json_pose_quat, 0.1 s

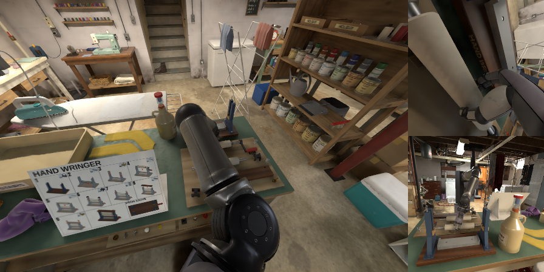R 337 -576 36, -50 -2 -87, 59 -74 -32, 38, tips 13 14 104, 20 64 105, 5 66 105, -8 34 49. Base. Head -56 46. Camera 97 -71 683, 39 -58 -72, -83 -56 0
{"arm": {"position": [0.337, -0.576, 0.036], "rotation": [0.085, -0.901, -0.351, 0.242], "gripper": 0.038, "thumb": [0.013, 0.014, 0.104], "index": [0.020, 0.064, 0.105], "middle": [0.005, 0.066, 0.105], "ring": [-0.008, 0.034, 0.049]}, "base": [0.000, 0.000, 0.000], "head": [-0.973, 0.797]}

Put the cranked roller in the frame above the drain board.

{"arm": {"position": [0.339, -0.577, 0.069], "rotation": [0.081, -0.902, -0.350, 0.242], "gripper": 0.024, "thumb": [0.014, 0.040, 0.097], "index": [0.019, 0.051, 0.102], "middle": [0.004, 0.052, 0.101], "ring": [-0.008, 0.035, 0.048]}}
